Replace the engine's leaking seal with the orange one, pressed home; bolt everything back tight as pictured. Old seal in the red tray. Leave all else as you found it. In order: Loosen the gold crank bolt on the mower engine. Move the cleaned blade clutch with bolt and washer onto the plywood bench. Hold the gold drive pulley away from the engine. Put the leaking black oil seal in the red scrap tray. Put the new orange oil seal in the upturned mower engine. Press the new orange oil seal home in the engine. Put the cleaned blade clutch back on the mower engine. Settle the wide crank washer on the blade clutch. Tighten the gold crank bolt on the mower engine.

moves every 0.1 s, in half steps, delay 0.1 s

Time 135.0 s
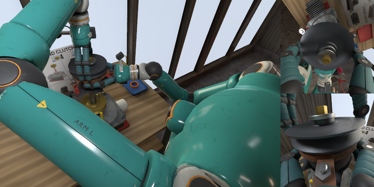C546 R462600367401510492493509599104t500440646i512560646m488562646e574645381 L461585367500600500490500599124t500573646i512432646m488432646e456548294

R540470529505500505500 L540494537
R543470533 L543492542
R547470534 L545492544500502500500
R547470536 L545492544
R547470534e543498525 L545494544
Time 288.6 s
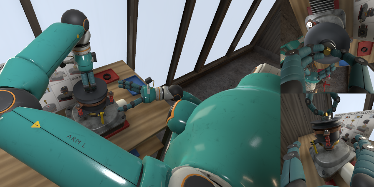C546 R489625366401506491491508599126t500419643i512579644m488579644e613657368 L458607364500600500461500592014t500517629i512486631m488486631e450559290

L500500500500502500500t500496500i500505500m500499500
Lt500501500i500505500
L500502500500502500500i500505500
L500502500500504500500t500491494i500507495m500510495
L500500500500514500500t500482488i500513491m500517491
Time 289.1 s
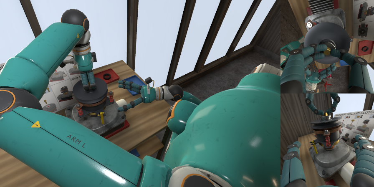C546 R489625366401506491491508599126t500419643i512579644m488579644e613657368 L458607363500600500463500593010t500516630i512492631m488486631e450559290

L500500502500522500500t500479485i500515488m500519489
L501500502500526500500t500482488i500513491m500517491
L502500500500528500500m500517490
L502500500500528500500t500480485i500515488m500520488
L502500500500526500500t500478483i500517487m500521486
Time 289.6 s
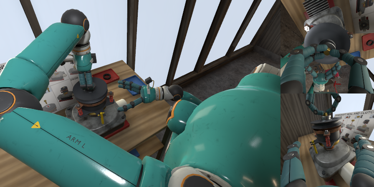C546 R489625366401506491491508599126t500419643i512579644m488579644e613657368 L458607364500600500482500598008t500514629i512493631m488486631e450560290

L502500500500526500500t500476481i500519485m500523485
L502500500500528500500
L502500500500528500500
L502500499500528500500m500524484
L500500498500526500500
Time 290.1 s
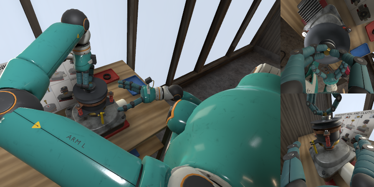C546 R489625366401506491491508599126t500419643i512579644m488579644e613657368 L458607364500600500508500600007t500514629i512492631m488486631e450561291

L500502498500526500500
L500502498500528500500
L500500498500528500500
L500500498500526500500
L500500498500526500500
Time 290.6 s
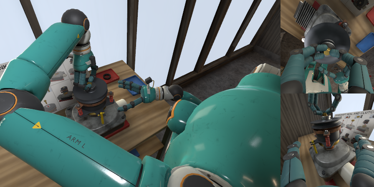C546 R489625366401506491491508599126t500419643i512579644m488579644e613657368 L458607364500600500533500594007t500514629i512492631m488486631e450561291

L500500498500526500500
L500500498500528500500
L500500498500528500500
L500502498500526500500
L500502498500526500500
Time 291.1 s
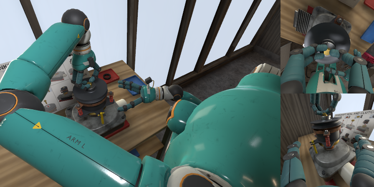C546 R489625366401506491491508599126t500419643i512579644m488579644e613657368 L458607364500600500556500583007t500514629i512492631m488486631e450562291

L501500496500526500500
L501500496500528500500
L499500496500528500500
L499500496500526500500
L499500496500526500500
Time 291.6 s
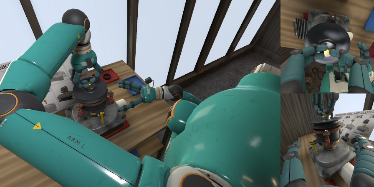C546 R489625366401506491491508599126t500419643i512579644m488579644e613657368 L459607364500600500575500566007t500514630i512493631m488486631e450562291

L499502496500526500500
L499502496500528500500
L499502496500528500500
L499502496500526500500
L499500496500526498500
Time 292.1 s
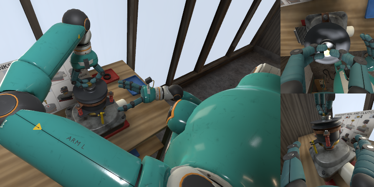C546 R489625366401506491491508599126t500419643i512579644m488579644e613657368 L459607364500600500589500545007t500514630i512493631m488486631e450563291

L499500496500526498500
L499500496500526500500
L499500496500528500500
L497502495500528500500
L497502495500526500500
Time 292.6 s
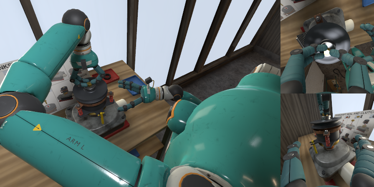C546 R489625366401506491491508599126t500419643i512579644m488579644e613657368 L459607364500600500598500521007t500514630i512493631m488486631e450563291

L497502497500526500500
L497502497500524500500
L497502497500514500500
L497502497500506500500
hold
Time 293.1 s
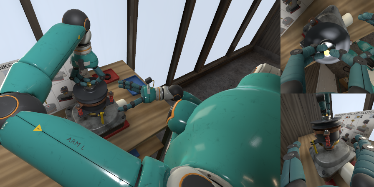C546 R489625366401506491491508599126t500419643i512579644m488579644e613657368 L459607364500600500600500500007t500514630i512493631m488486631e450564291

hold
L500500500500500500500
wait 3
L499500498500498500500t500480485i500516488m500521486
L497500497500496500500t500491494i500507495m500510495
Lt500501500i500499500m500500501
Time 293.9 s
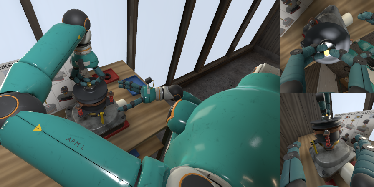C546 R489625366401506491491508599126t500419643i512579644m488579644e613657368 L459607364500600500600500499007t500514630i512493631m488486631e450564292

L497502497500496500500t500502500i500498500m500498500
Lt500503500i500496500m500496500
L497502497500492500500t500504500i500495500m500495500
L499500498500460500500t500508500i500486500m500492500
L500500500500428500500t500508500i500489499m500496499
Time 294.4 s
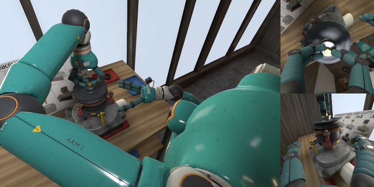C546 R489625366401506491491508599126t500419643i512579644m488579644e613657368 L458607364500600500600500507016t500518630i512488631m488482631e450564291

L500500502500412500500t500504500i500493500
L500500500500410500500t500500499i500498500
L500500500500410500500t500498500
L500500500500416502500
L500500500498448501500
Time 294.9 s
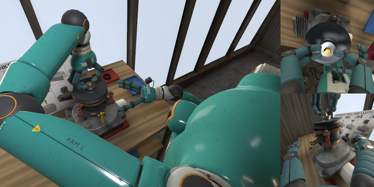C546 R489625366401506491491508599126t500419643i512579644m488579644e613657368 L458607364500600500563500577026t500523629i512479631m488479630e450563291

L500500500500482500500
hold
hold
hold
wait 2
L502498500500494500500
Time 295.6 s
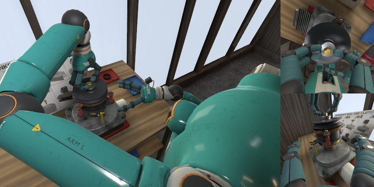C546 R489625366401506491491508599126t500419643i512579644m488579644e613657368 L458607364500600500551500586026t500522630i512479631m488479630e450562291

L504498499500490500500
hold
hold
hold
Lt500495500i500505500m500505500
hold
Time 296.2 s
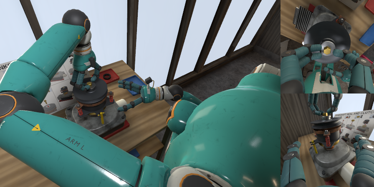C546 R489625366401506491491508599126t500419643i512579644m488579644e613657368 L459607364500600500547500588026t500522630i512479631m488479630e450562291

L500500500500502500500i500505500m500505500
Lt500497500i500505500m500505500
L500500500500502500500t500497500i500505500m500505500
L500500500500504500500t500497500i500505500m500505500
Lt500496500i500505500m500505500
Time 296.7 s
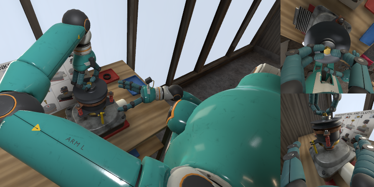C546 R489625366401506491491508599126t500419643i512579644m488579644e613657368 L459607364500600500548500588013t500516630i512486631m488487631e450562291

L500500500500502500500t500502500i500502500m500505500
Li500500499m500505500
L500502500500504500500t500502499m500506499
L500502502500514500500t500494497i500504498m500504498
L500500502500522500500t500484490i500513493m500511492
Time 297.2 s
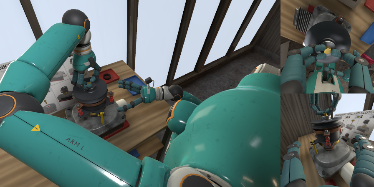C546 R489625366401506491491508599126t500419643i512579644m488579644e613657368 L459607363500600500551500586010t500517630i512489630m488492631e450562291

L500500502500526500500t500476484i500520488m500517487
L500500502500528500500t500475481i500522485m500520484
L500500502500528500500i500524485m500521484
L500502502500526500500t500475480i500524483m500522483
L500502502500526500500
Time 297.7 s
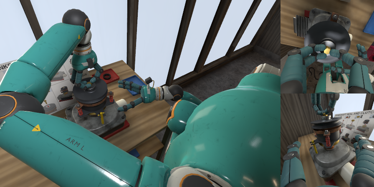C546 R489625366401506491491508599126t500419643i512579644m488579644e613657368 L459607363500600500570500572007t500514630i512488631m488492632e450563291

L500502502500528498500
L500502502500528498500
L500502502500528500500
L500502502500528500500
L500502502500526500500
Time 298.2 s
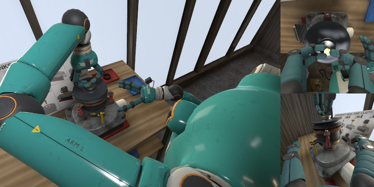C546 R489625366401506491491508599126t500419643i512579644m488579644e613657368 L459607363500600500585500552007t500514630i512488631m488492632e450563291

L500502502500526500500
L500502502500528500500
L500502502500528500500
L500502502500528500500
L500502502500528500500
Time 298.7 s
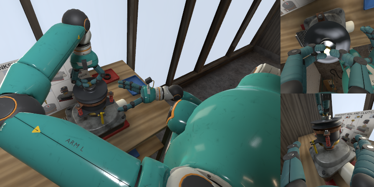C546 R489625366401506491491508599126t500419643i512579644m488579644e613657368 L459607363500600500596500529007t500514630i512488631m488492632e450563291

L500502502500526500500
L500502502500526500500
L501502502500528500500
L501502502500528500500
L501502502500528500500
